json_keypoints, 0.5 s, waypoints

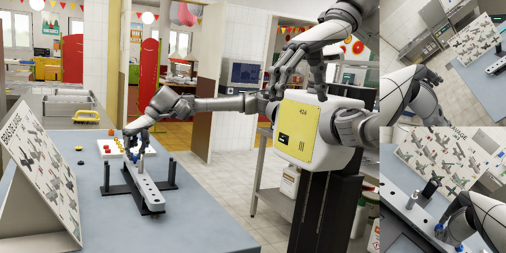R 732 -90 83, 0 0 -100, 99 11 0, 4, tips 16 36 134, 17 64 135, 7 48 68, -11 47 60. L 539 439 386, 0 0 -100, -100 0 0, 104, tips 9 10 133, 25 -112 135, 7 -113 135, -11 -113 131. Base. Camera 964 911 440, -39 -89 -23, -92 38 9
{"right": {"points": [731.8, -89.3, 203.2, 719.9, -90.8, 83.2, 744.0, -88.3, 83.2], "thumb": [16.2, 35.8, 133.9], "index": [17.0, 63.9, 134.7], "middle": [7.3, 48.4, 67.9], "ring": [-10.7, 47.1, 60.0]}, "left": {"points": [539.1, 438.9, 505.6, 477.0, 438.7, 385.7, 600.7, 438.7, 385.4], "thumb": [8.8, 9.9, 133.1], "index": [24.9, -112.5, 134.8], "middle": [6.5, -112.6, 135.3], "ring": [-11.3, -113.2, 131.3]}, "base": [0.0, 0.0, 0.000]}

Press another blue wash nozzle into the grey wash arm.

{"right": {"points": [731.7, -90.0, 200.2, 721.9, -91.3, 80.2, 741.8, -89.2, 80.2], "thumb": [16.7, 55.9, 126.9], "index": [20.1, 45.7, 127.3], "middle": [7.3, 47.9, 68.3], "ring": [-10.6, 46.4, 60.3]}, "left": {"points": [539.0, 438.9, 505.6, 476.9, 438.7, 385.7, 600.6, 438.8, 385.5]}, "base": [0.0, -0.1, 0.000]}
